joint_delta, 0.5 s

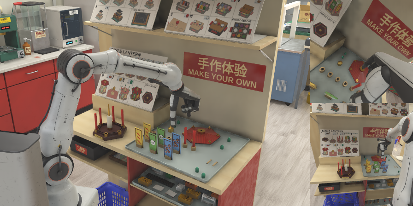R joints 42 13 97 7 41 -39, 578 -377 153, 0 1 -100, 91 -42 0, 75, tips 21 3 177, 21 136 178, 9 62 105, -14 57 94, -30 55 84. Torso joints 453. Base. Camera -814 -572 831, 90 21 -39, 22 -97 0

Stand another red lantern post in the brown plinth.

R512505501466479566470t500521500i500479500m500500500r500500500l500500500 B500500500
